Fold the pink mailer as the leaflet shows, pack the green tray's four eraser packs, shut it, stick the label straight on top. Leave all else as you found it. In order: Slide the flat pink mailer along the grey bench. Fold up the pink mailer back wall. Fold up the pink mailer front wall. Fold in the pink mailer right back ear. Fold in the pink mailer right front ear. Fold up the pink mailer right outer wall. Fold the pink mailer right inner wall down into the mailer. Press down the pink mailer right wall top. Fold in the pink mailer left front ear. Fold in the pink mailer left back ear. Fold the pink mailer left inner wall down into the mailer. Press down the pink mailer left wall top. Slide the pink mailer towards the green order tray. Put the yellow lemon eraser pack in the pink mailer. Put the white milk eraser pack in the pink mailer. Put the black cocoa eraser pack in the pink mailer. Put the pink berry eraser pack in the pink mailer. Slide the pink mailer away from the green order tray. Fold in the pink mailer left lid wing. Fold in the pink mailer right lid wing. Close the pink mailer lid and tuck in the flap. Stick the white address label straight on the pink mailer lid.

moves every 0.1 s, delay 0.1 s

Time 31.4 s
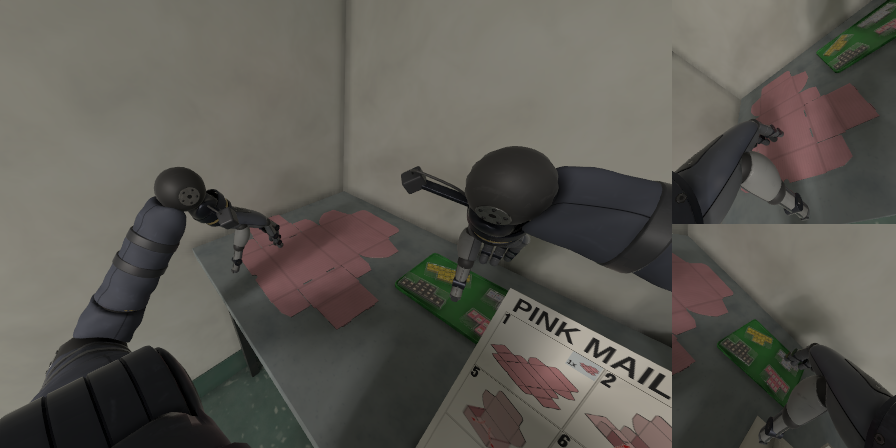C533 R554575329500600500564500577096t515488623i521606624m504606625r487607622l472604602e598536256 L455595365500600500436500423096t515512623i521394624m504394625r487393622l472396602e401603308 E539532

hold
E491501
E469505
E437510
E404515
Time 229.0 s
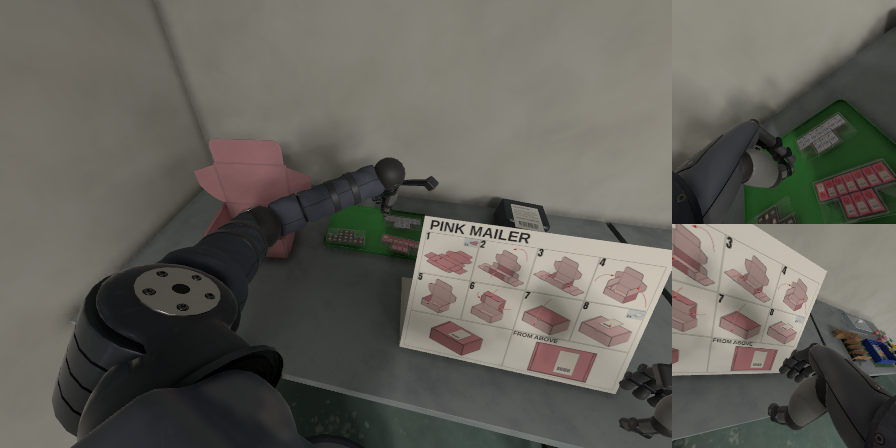C544 R609615273493599507570500572046t514516624i521577625m503578625r488578622l473580609e622568175 L537628400500600500483500402000t515459625i524449626m507449626r490460566l478461560e459594346 E544543

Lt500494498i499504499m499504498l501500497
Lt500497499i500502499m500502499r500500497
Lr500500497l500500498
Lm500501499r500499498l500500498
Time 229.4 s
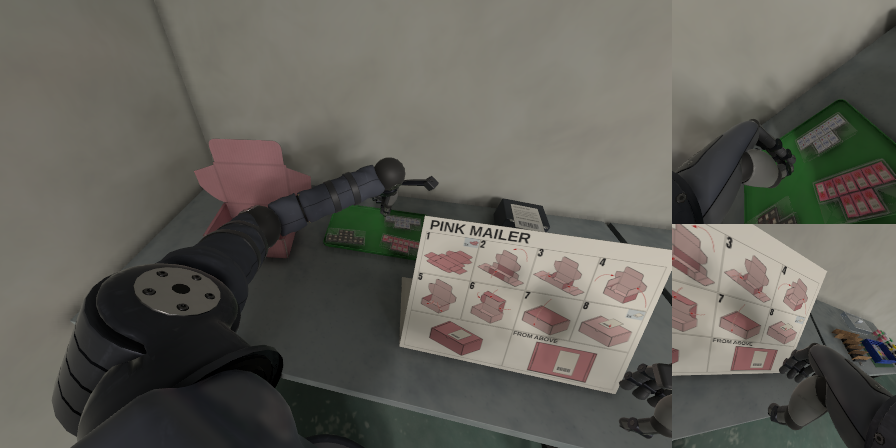C544 R609615273493599507570500572046t514516624i521577625m503578625r488578622l473580609e622568175 L537629400500600500483500402000t515459624i524450626m506450625r490460563l479460557e459594346 E544543

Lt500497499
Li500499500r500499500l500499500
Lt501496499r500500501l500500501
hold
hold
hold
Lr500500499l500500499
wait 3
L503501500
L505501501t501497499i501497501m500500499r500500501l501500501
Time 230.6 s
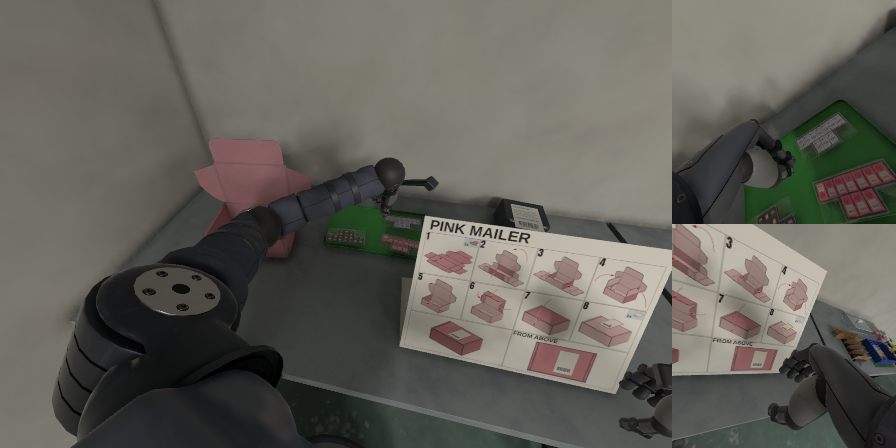C544 R609615273493599507570500572046t514516624i521577625m503578625r488578622l473580609e622568175 L537629400500600500483500402000t514460625i523452625m506450625r490459561l478460556e459594346 E544543

L506501501t500502499i500497499m500495500r500500502l501500502
L506500502i501493501r500500504l501501503
L506500501500501500500t500509500i500487500m500488501r500500504
L506500501t501504501i500492501m500495501r500500502l500500502
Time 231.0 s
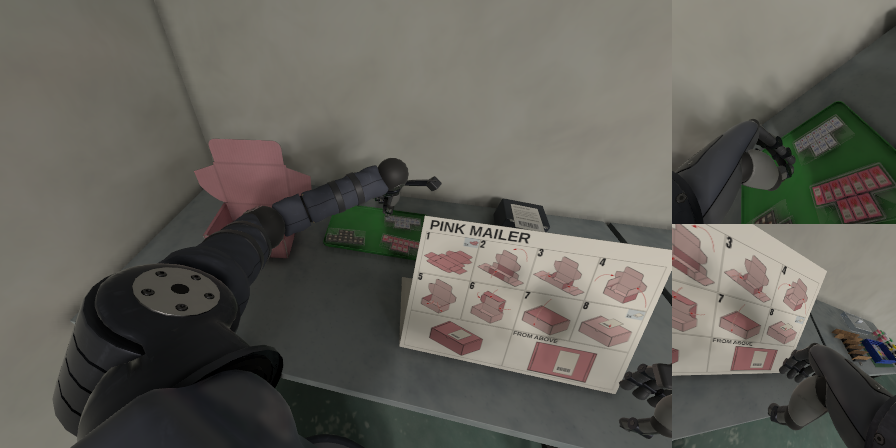C544 R609615273493599507570500572046t514516624i521577625m503578625r488578622l473580609e622568175 L540629400500600500483500402000t514461624i523450625m506447625r490460563l479461557e461594345 E544543

L505501501t501509500i500489500m500490500r500500501
L505501502t500503500i500496500m500497500
L506501502t500508500i500492500m500492500
L506501501t500503500i500497500m500497500
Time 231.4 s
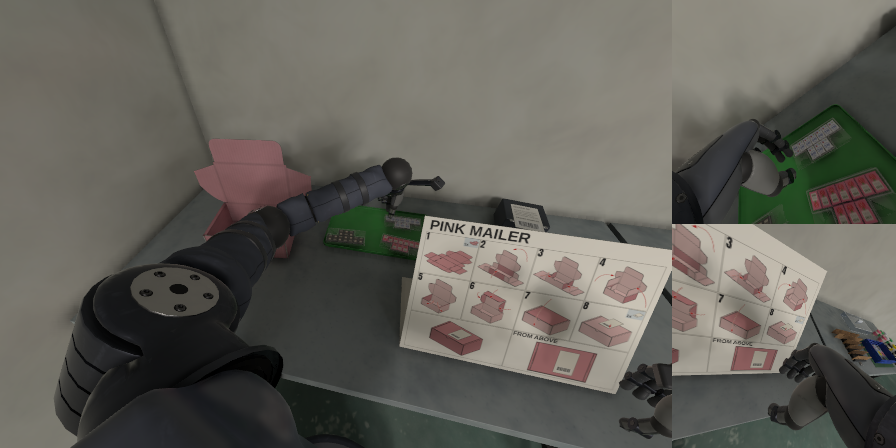C544 R609615273493599507570500572046t514516624i521577625m503578625r488578622l473580609e622568175 L542629401500600499482499402015t515468624i524438625m506438625r490460566l479461559e464594346 E544543

L506500501501501500500t500508500i500493500m500492500
L505500501t500503500i500497500m500497500
L505501501t500508500i500493500m500493500
L506501501t500503500i500497500m500497500
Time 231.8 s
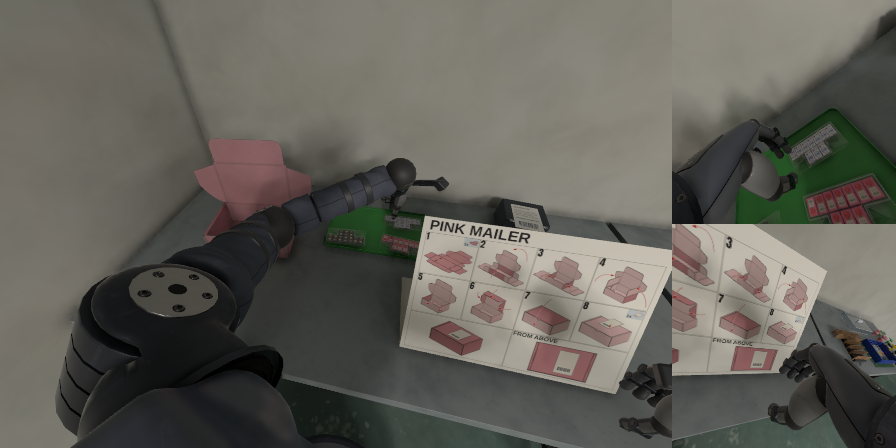C544 R609615273493599507570500572046t514516624i521577625m503578625r488578622l473580609e622568175 L545630402500600500481500402030t515476624i524431626m506430625r490460566l479461559e466594345 E544543

L507500501t500507500i500493500m500493500
L506500501t500503500i500497500m500497500
L505501502500501500500t500507500i500493500m500494500
L505501502t500503500i500497500m500498500
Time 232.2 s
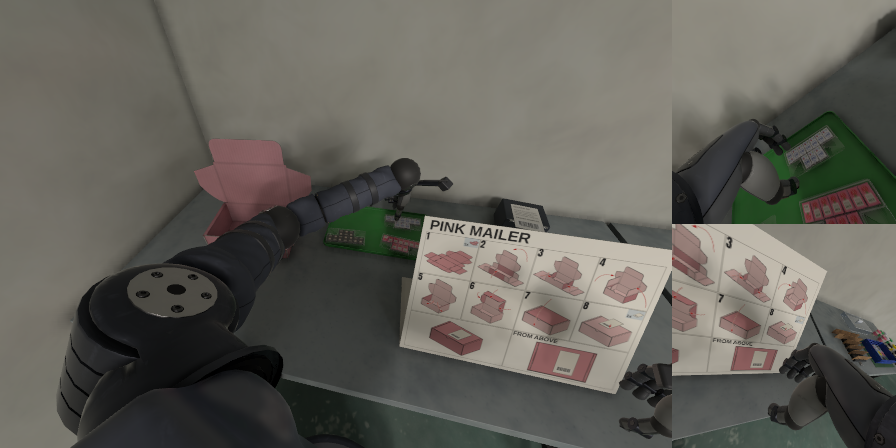C544 R609615273493599507570500572046t514516624i521577625m503578625r488578622l473580609e622568175 L547630402500600500481500402042t515481624i524424626m506424625r490460566l479461559e469594345 E544543

L506501501t500507500i500494500m500494500
L506500501t500503500i500497500m500497500
L506500501t500507500i500494500m500493500
L505501501t500503500i500497500m500497500
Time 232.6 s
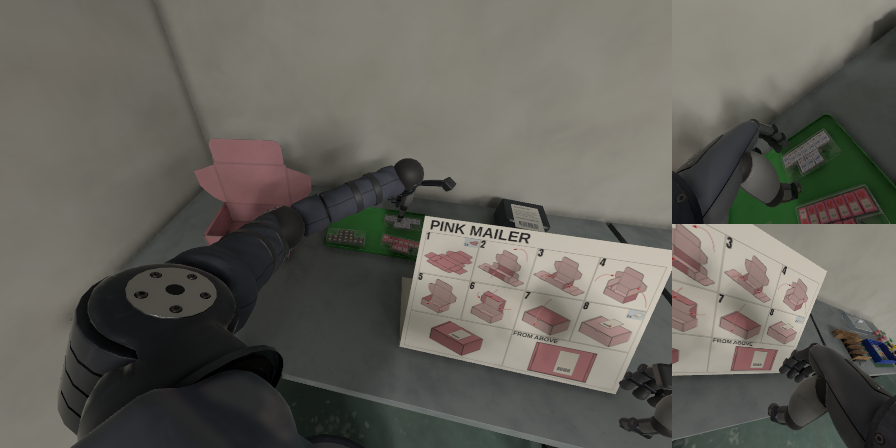C544 R609615273493599507570500572046t514516624i521577625m503578625r488578622l473580609e622568175 L550630403500600500480500402054t515487624i524419626m506419625r490460566l479461559e471593345 E544543

L505501501t500507500i500494500m500494500
L505501502500501500500
L503500501m500496500
L501500500
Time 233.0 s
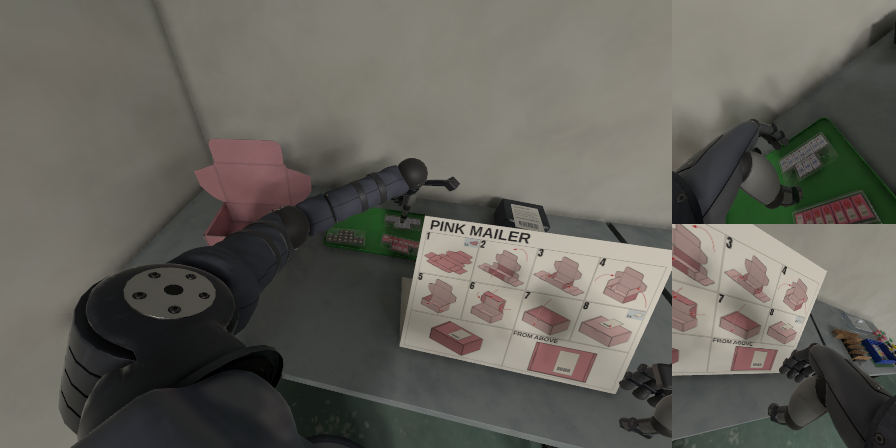C544 R609615273493599507570500572046t514516624i521577625m503578625r488578622l473580609e622568175 L552631403500600500480500402064t515493624i524414626m506414625r490460566l479461559e474593345 E544543

hold
hold
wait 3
L507509508
L512518514
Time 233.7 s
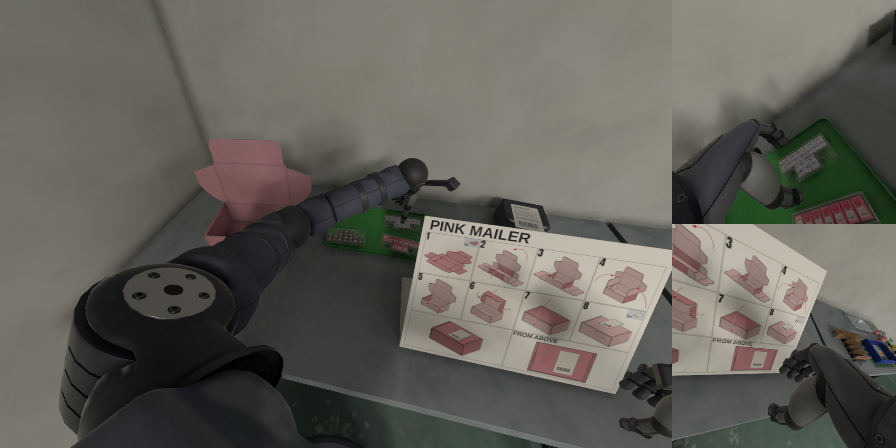C544 R609615273493599507570500572046t514516624i521577625m503578625r488578622l473580609e622568175 L553631403500600500479500402069t515495624i524412626m506411625r490460566l479461559e474593345 E544543

L510520510
L504517503
L500517500
L499518500
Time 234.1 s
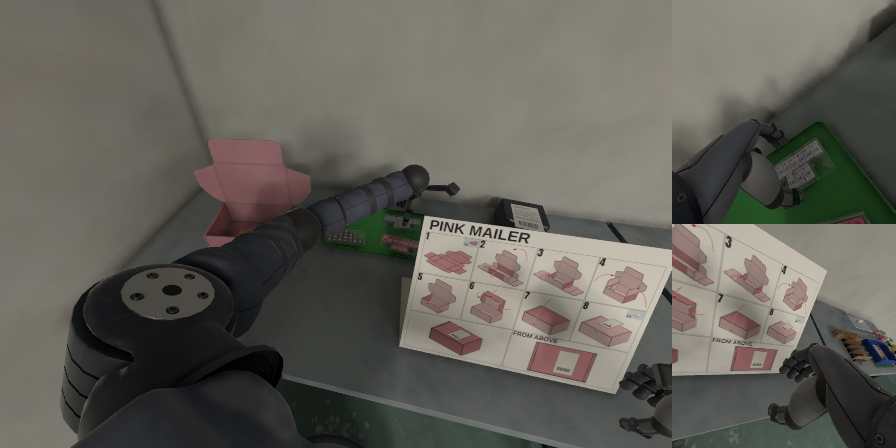C544 R609615273493599507570500572046t514516624i521577625m503578625r488578622l473580609e622568175 L556637407500600500479500402069t515495624i524412626m506411625r490460566l479461559e480594343 E544543

L500516500
L500513500
L500508500
L500504500
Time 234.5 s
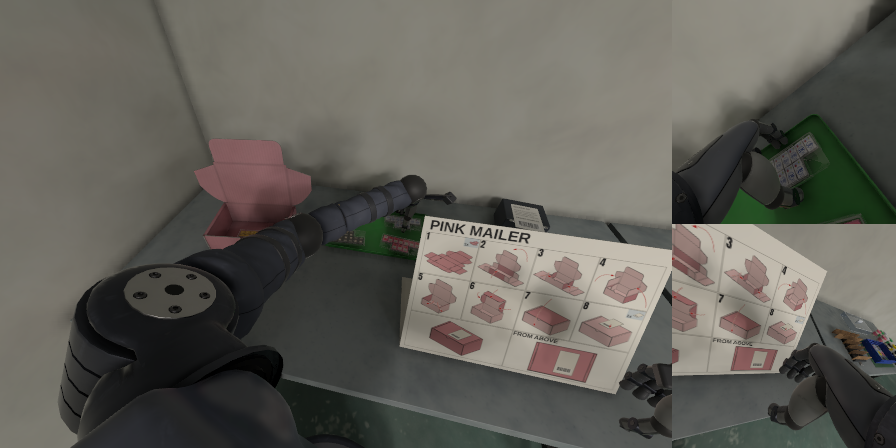C544 R609615273493599507570500572046t514516624i521577625m503578625r488578622l473580609e622568175 L556645407500600500479500402069t515495624i524412626m506411625r490460566l479461559e481596342 E544543

hold
hold
Lt500495500i500503500m500504500
Lt500494500i500504500m500505500
hold
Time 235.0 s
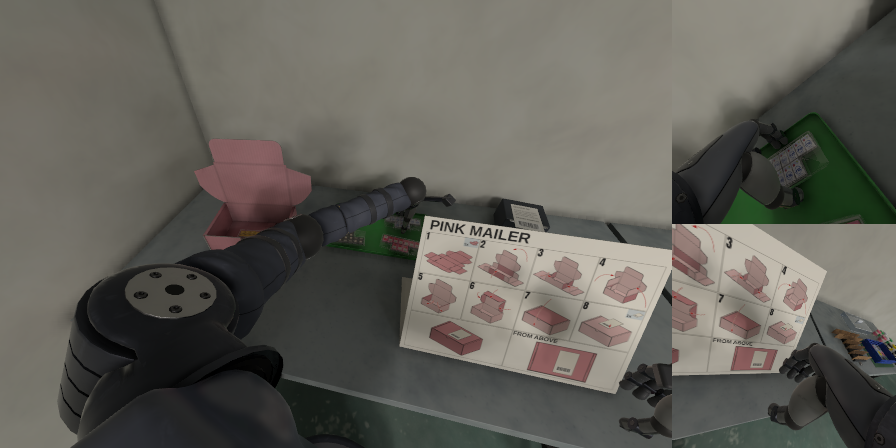C544 R609615273493599508570499572046t514516624i521577625m503578625r488578622l473580609e622568175 L556646407500600500479500402068t515494624i524412626m506412625r490460566l479461559e481596342 E544543

Lt500495500i500504500m500505500
Lt500495500i500504500m500505500
Lt501500500i500499500m500501500
Lt501494500i500501500m500502500
Lt501489500i499504500m500504500r500500497l500500498
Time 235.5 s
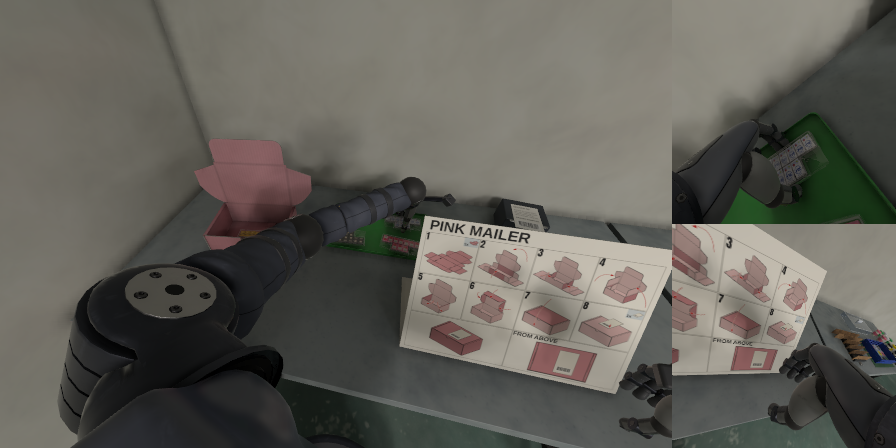C544 R609615273493599508570500572046t514516624i521577625m503578625r488578622l473580609e622568175 L556646407500600500479500402060t515491624i524416626m506417625r490460566l479461559e481596342 E544543

Lt501484499i499507500m500506499
Lm500507499l501500497
Lt500485498i500508499m500508498r500500497
Li500508499m500508499l501499498
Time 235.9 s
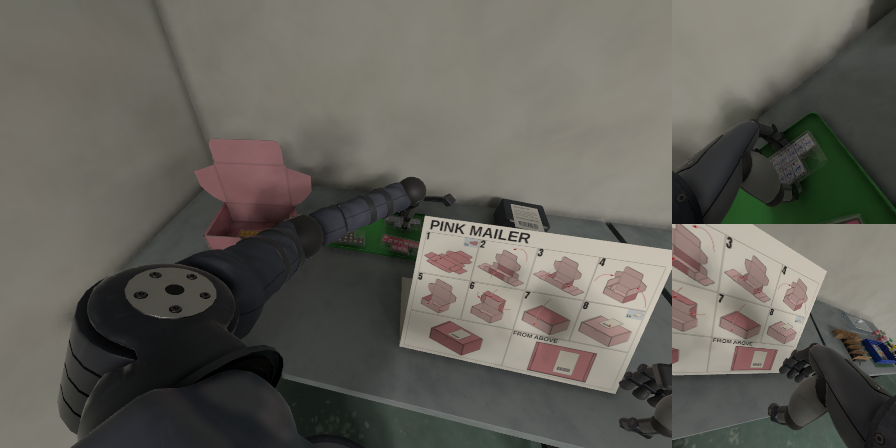C544 R609615273493599508570499572046t514516624i521577625m503578625r488578622l473580609e622568175 L556646407500600500479500402056t515488624i523417626m506417625r491460563l479461557e481596342 E544543

Li500509499m500508499r500500497l500500498
L499500500
L499497500i499507500r499500497l500500498
L500492500
L501485501r500499497l500499498
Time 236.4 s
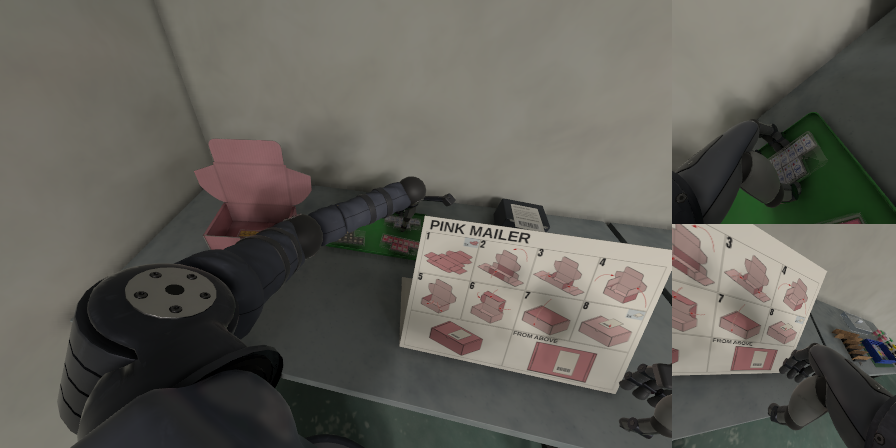C544 R609615273493599507570500572046t514516624i521577625m503578625r488578622l473580609e622568175 L556645407500600500479500402054t515487624i524418625m506418625r490460559l479460554e480596342 E544543

L499478500500499500500
L488472495e482492508
L475468489500499500500r499499499l500499499
L462474484500499500500
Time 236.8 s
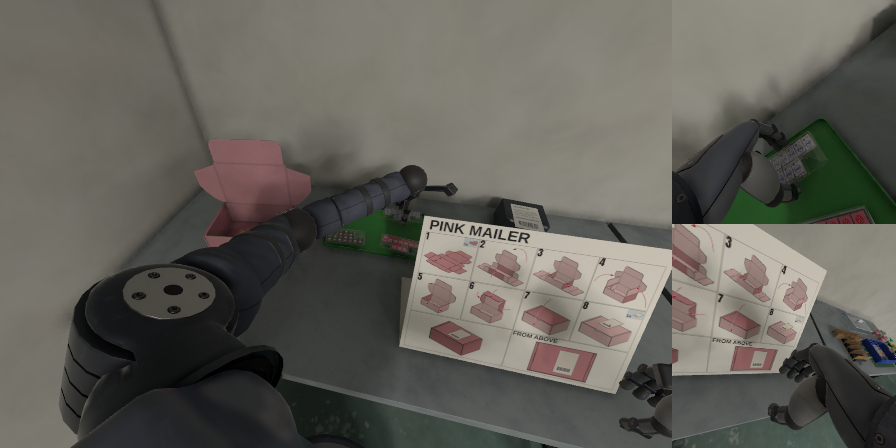C544 R609615273493599507570500572046t514516624i521577625m503578625r488578622l473580609e622568175 L552635406500600500480500402054t515487624i523418626m506418625r490459557l479460552e477594344 E544543

L456482481500498500500
L454487481r500498499l500499499
L455487482499499500500
L455489484499499500500
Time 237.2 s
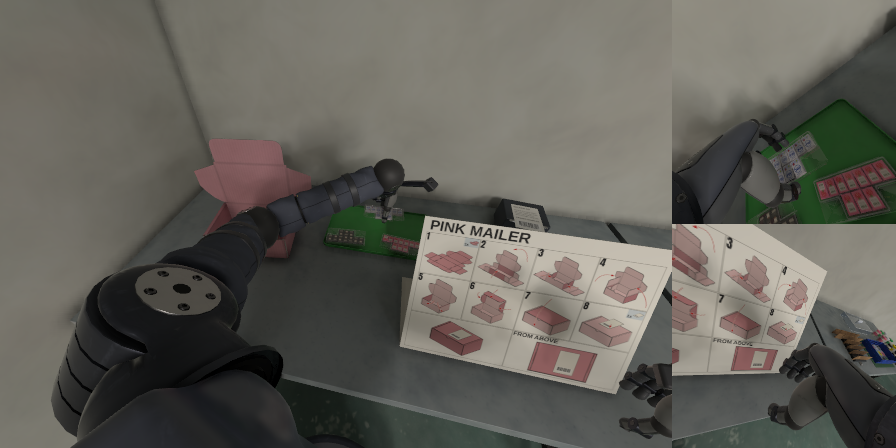C544 R609615273493599507570500572046t514516624i521577625m503578625r488578622l473580609e622568175 L535627398500600501482501402054t515487624i523418626m506418625r490457556l478458551e458594345 E544543

L454491485499499500500
L452492485499498500500e450483494
L452493486e449477492
L452493487e450472489
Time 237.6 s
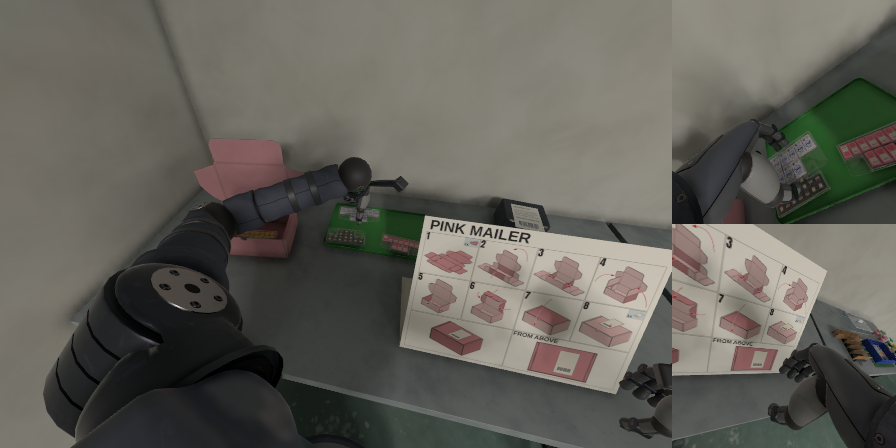C544 R609615273493599507570500572046t514516624i521577625m503578625r488578622l473580609e622568175 L515623392501600501485501401054t515487624i523418626m506418625r490457556l478458551e437589343 E544543

L452493487500499500500e452464487
L452493488500498500500e452453485
L452494490e456440483
L452496494499499501500
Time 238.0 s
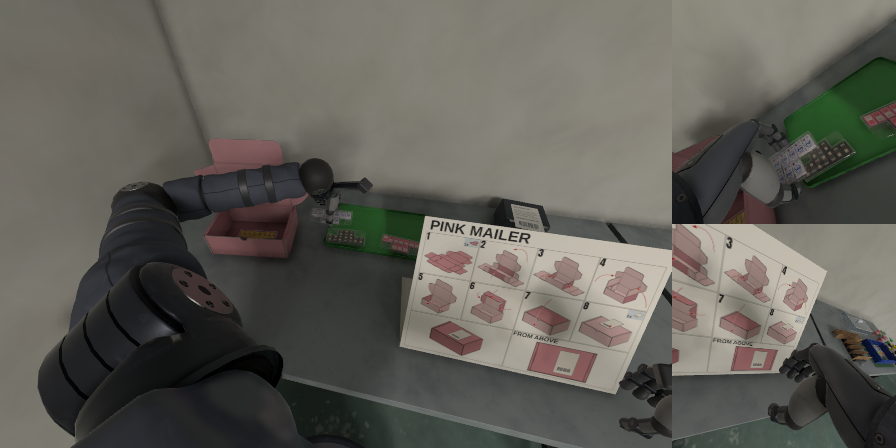C544 R609615273493599507570500572046t514516624i521577625m503578625r488578622l473580609e622568175 L494621387501600501486501401054t515487624i523418626m506418625r490457556l478458551e415574338 E544543

L452498498499499501500e476420481
L451499502500498500500
L450500504500498500500
L451501505
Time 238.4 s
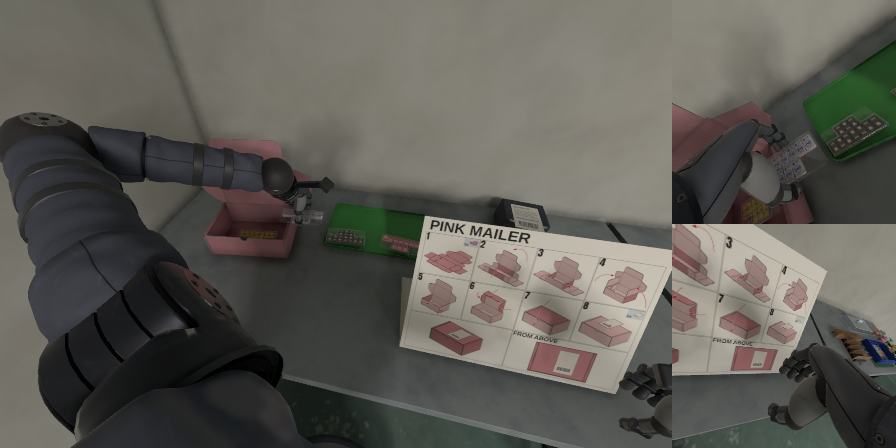C544 R609615273493599507570500572046t514516624i521577625m503578625r488578622l473580609e622568175 L473620386500600501488501401054t515487624i523418626m506418625r490457556l478458551e404542329 E544543

L451501506500499500500
L451501506500498500500
L451501506
L451501506500499500500
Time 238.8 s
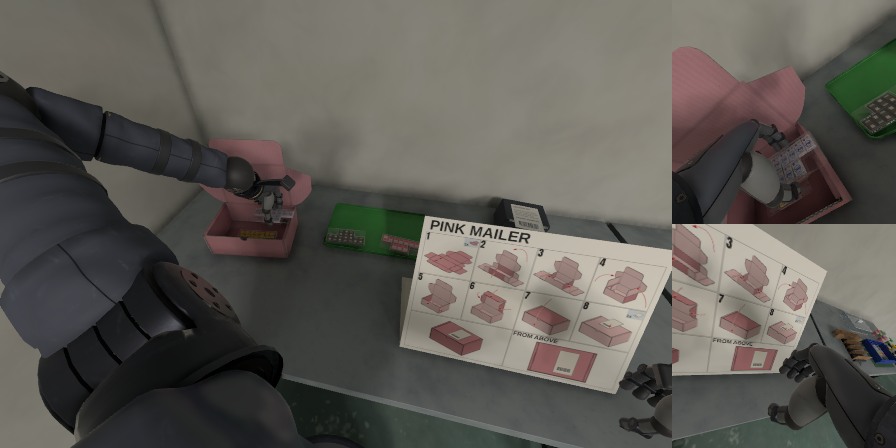C544 R609615273493599507570500572046t514516624i521577625m503578625r488578622l473580609e622568175 L452621389500600500490500400054t515487624i523418626m506418625r490457556l478458551e403525321 E544543

L454502505500499500500
L472501503500499501500
L491500501
hold
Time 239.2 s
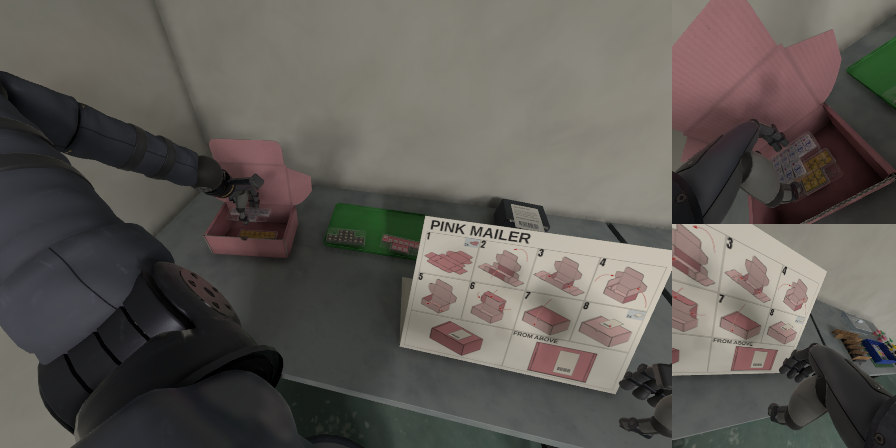C544 R609615273493599508570499572046t514516624i521577625m503578625r488578622l473580609e623568175 L437622391500600500492500400054t515487624i523418626m506418625r490457556l478458551e403519316 E544543

hold
L500500500
hold
hold
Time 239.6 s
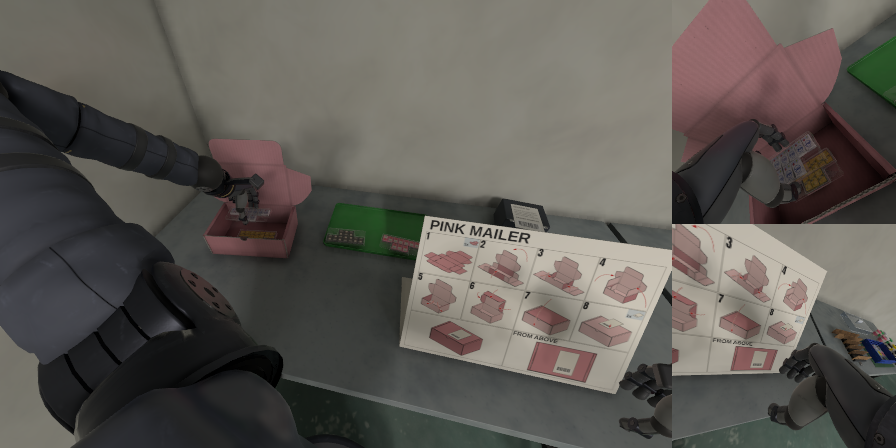C544 R609615273493599507570500572046t514516624i521577625m503578625r488578622l473580609e622568175 L437622391500600500492500400054t515487624i523418626m506418625r490457556l478458551e403519316 E544543

hold
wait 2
L500516500
L500533501500500499500
L500540501
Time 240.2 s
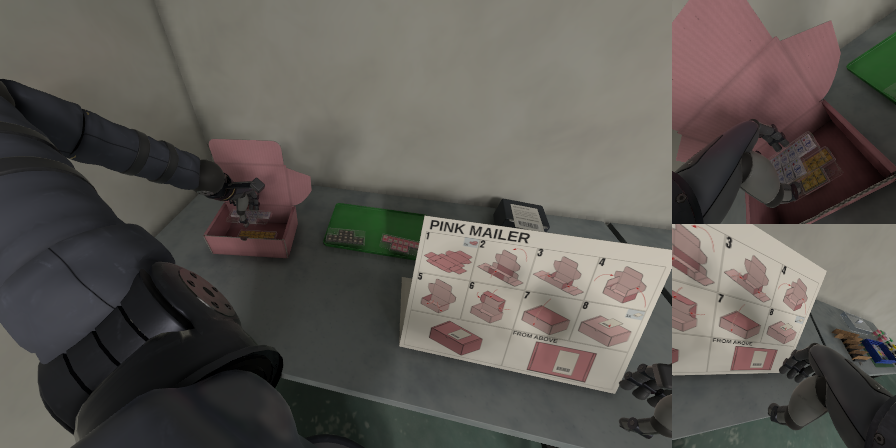C544 R609615273493599508570499572046t514516624i521577625m503578625r488578622l473580609e622568175 L436624391499600500492500400054t515487624i523418626m506418625r490457556l478458551e402521317 E544543

L499536502
L500528500
L501519499
L501512500
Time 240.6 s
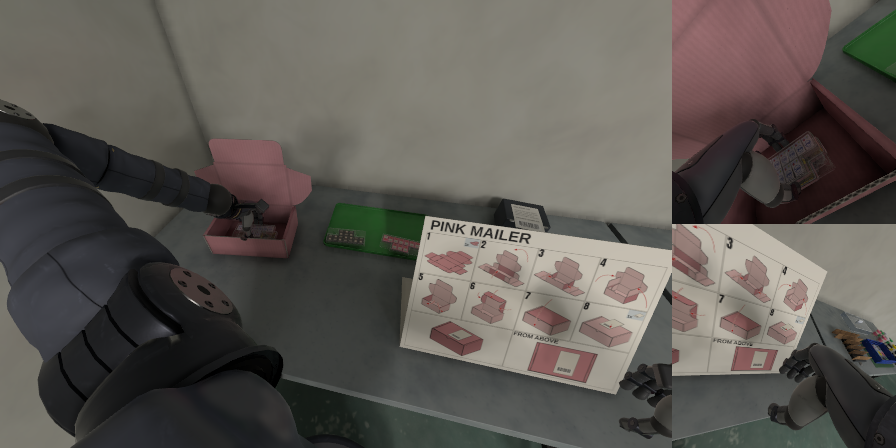C544 R609615273493599507570500572046t514516624i521577625m503578625r488578622l473580609e622568175 L437641391501600500492500400054t515487624i523418626m506418625r490457556l478458551e399535321 E544543

L500507500t500489499i500505499m499506499
L500503500t500496500i500502500m500502500
Lt500501500i500499500m500499500
Lt500502500i500498500m500498500
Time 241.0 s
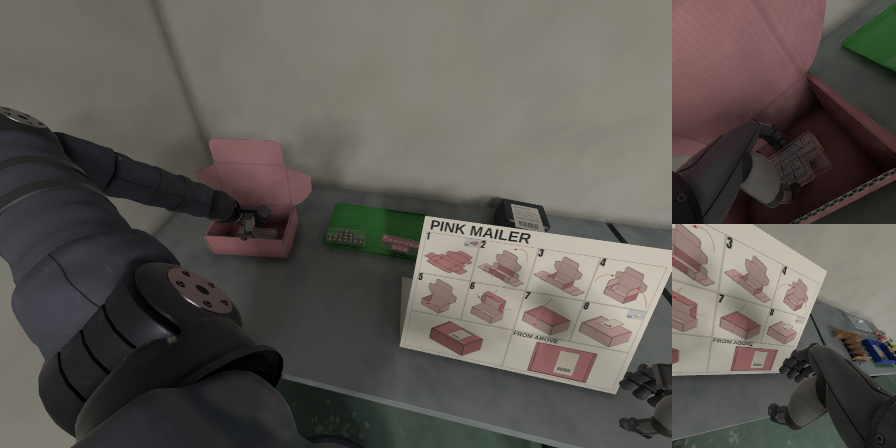C544 R609615273493599507570500572046t514516624i521577625m503578625r488578622l473580609e622568175 L437643391501600500492500400057t514489624i524417626m506417625r490457556l478458551e399538323 E544543

Lt500503500i500497500m500497500
Lt500504500i500496500m500496500
Lt500506500i500495500m500495500r500502504l501502503
Lt501504500i500497500m500497500l501503504
Lr500502507l500501504
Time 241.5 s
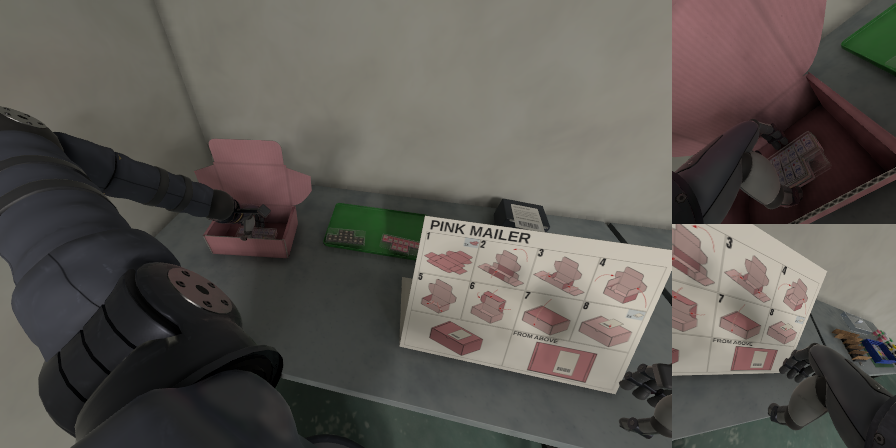C544 R609615273493599507570500572046t514516624i521577625m503578625r488578622l473580609e622568175 L437643391501600500492500400067t514494624i524412626m506412625r490458558l478459552e399538323 E544543

Lr500500504l500501502
Lr500500502l500500502
Lr500500502
Lr500500502l500500502
hold
Lr500500502l501500502
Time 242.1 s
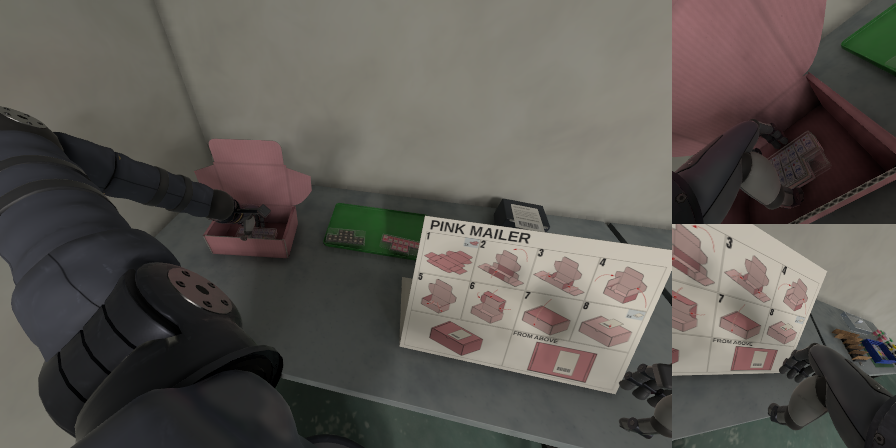C544 R609615273493599507570500572046t514516624i521577625m503578625r488578622l473580609e622568175 L437643391500600500492500400069t515495624i524411626m506412625r490459564l478460557e399538323 E544543

L499497499
L497481496501499500500
L496463493503499500500r500501501l500500501
L496453495503500500500
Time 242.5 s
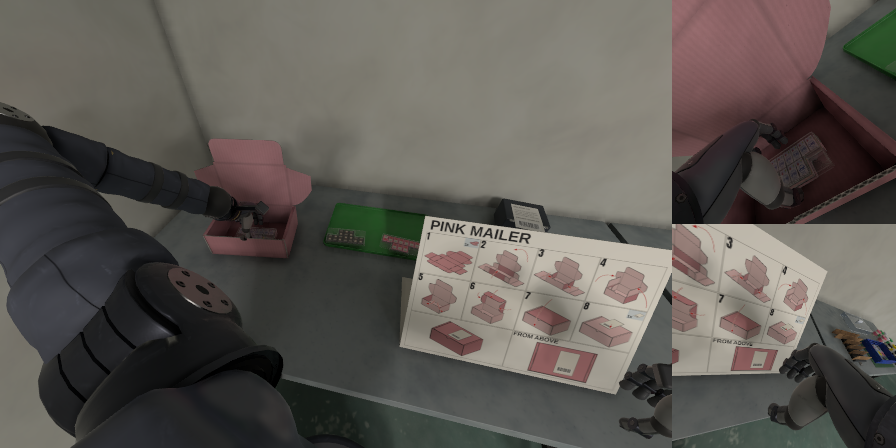C544 R609615273493599507570500572046t514516624i521577625m503578625r488578622l473580609e622568175 L436638390500600501493501400069t515495624i524411626m506412625r490459566l479460558e399535321 E544543

L501453497503500500500
L520467497
L538484495500501500500t500499500e506495505
L547496494499502500500i500501500e506508514
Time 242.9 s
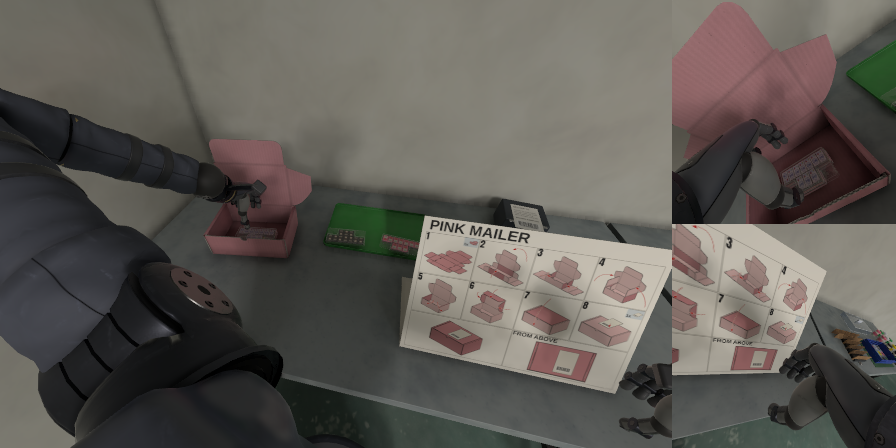C544 R609615273493599508570499572046t514516624i521577625m503578625r488578622l473580609e622568176 L441621389500600505492505400069t515495624i524411626m506412625r490460566l478460559e399522314 E544543

L547501495
L546501496499501500500
L546501496499502500500t500499500i500499500
L547502496i500501500m500501500
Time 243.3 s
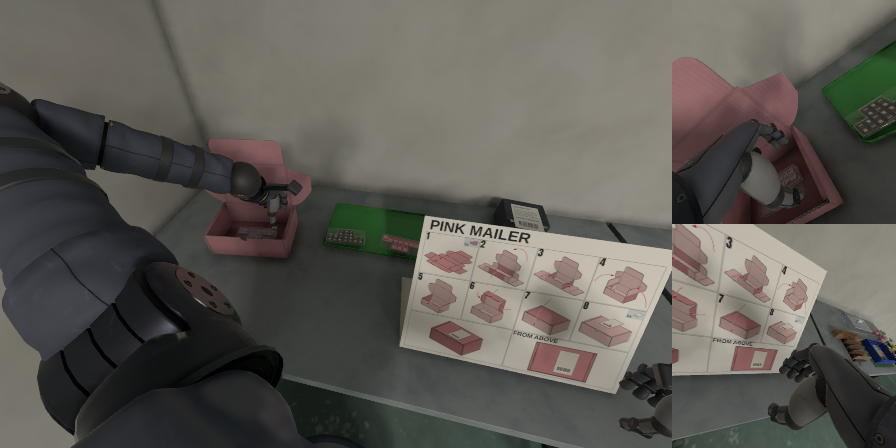C544 R609615273493599507570499572046t514516624i521577625m503578625r488578622l473580609e622568175 L461621386500600504490504401068t515495624i524412626m506412625r490460566l478460559e401529321 E544543

L547504497500501499500t500499500i500499500
L547505499499502499500i500501500
L546506501499502500500
L545510502499502500500
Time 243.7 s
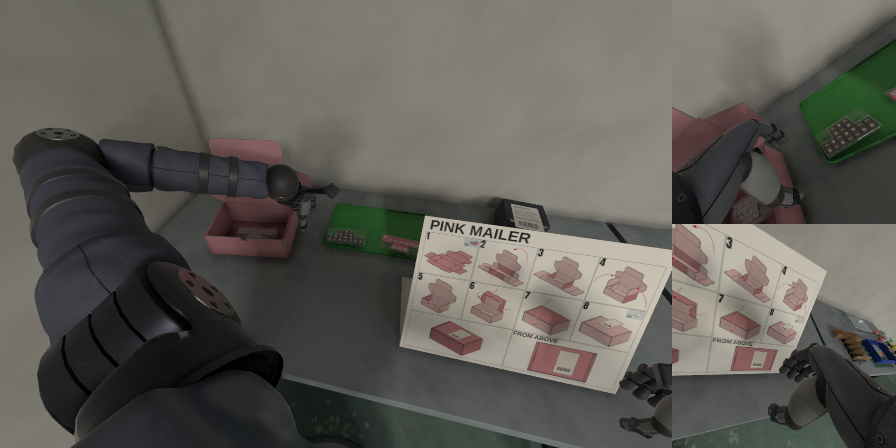C544 R609615273493599507570499572046t514516624i521577625m503578625r488578622l473580609e622568175 L481623385501600502488502401067t515494624i524412626m506412625r490460566l478460559e404548331 E544543

L545514502499502500500t500499500i500499500
L544517503499501500500i500501500m500501500
L541516503499501500500
L526510501i500501500
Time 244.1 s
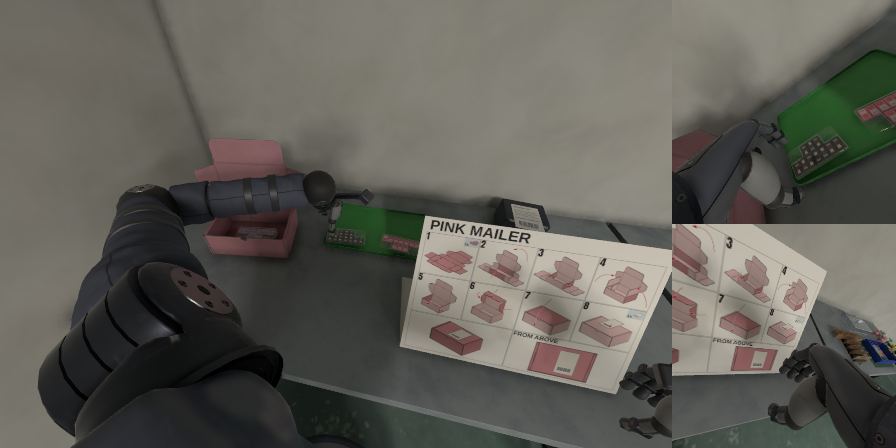C544 R609615273493599507570499571046t514516624i521577625m503578625r488578622l473580609e622568175 L500629386501600500486500401066t515493624i524413626m506413625r490460566l478460559e416576338 E544543

hold
hold
hold
hold
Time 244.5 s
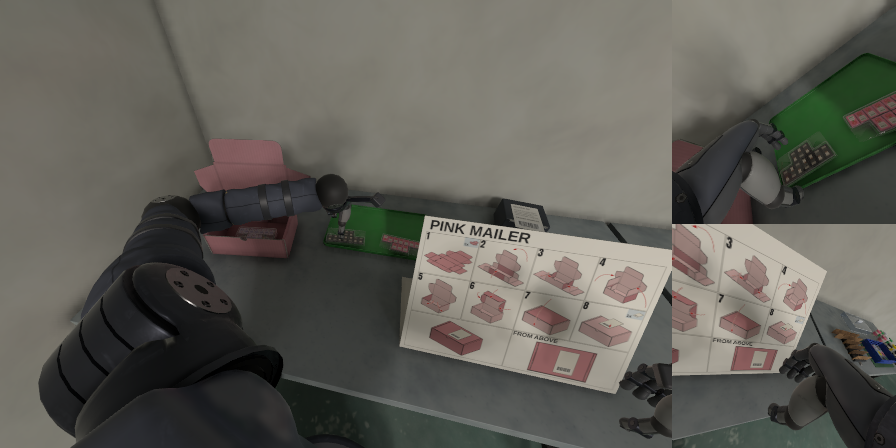C544 R609615273493599508570499572046t514516624i521577625m503578625r488578622l473580609e622568175 L505630386500600500485500401065t515493624i524413626m506413625r490460566l478460559e422583339 E544543

hold
hold
L500500500
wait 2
L507510511500499500500
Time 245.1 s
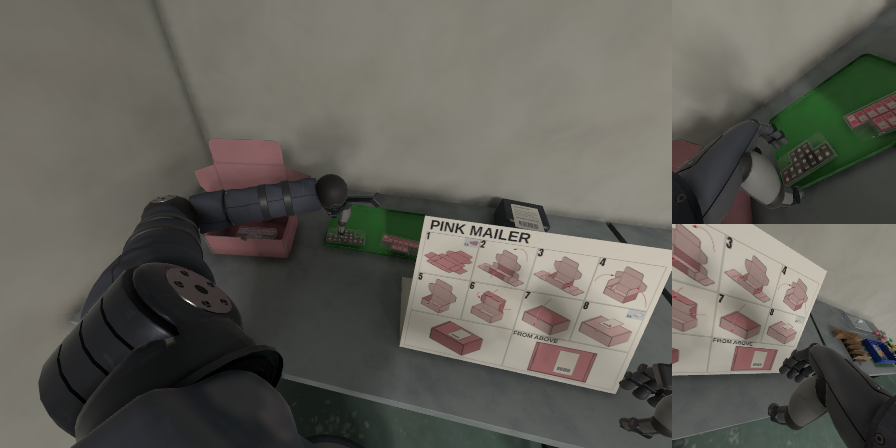C544 R609615273493599507570500572046t514516624i521577625m503578625r488578622l473580609e622568175 L505630386501600500485500401065t515493624i524413626m506413625r490460566l478460559e422583339 E544543

L512519519500498501500
L510520515
L504516505500499500500
L500516500e501503499
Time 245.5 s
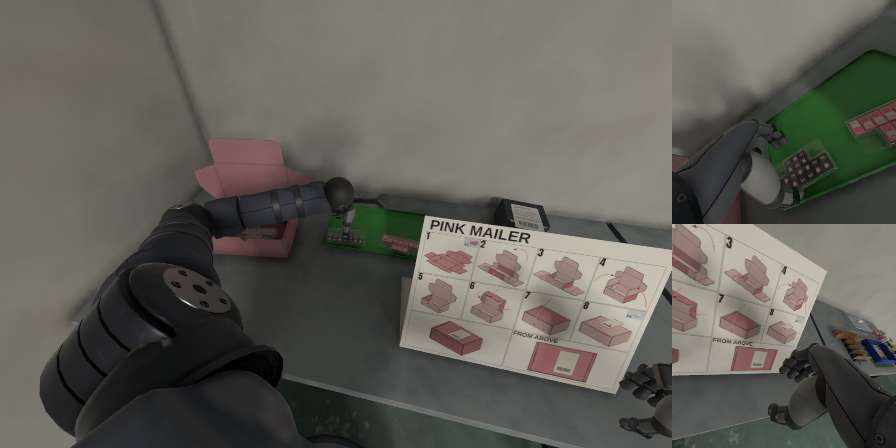C544 R609615273493599507570500572046t514516624i521577625m503578625r488578622l473580609e622568175 L508635391500600500487500401065t515493624i524413626m506413625r490460566l478460559e428588340 E544543

L499517499
L499513500
L500508500
L500503500
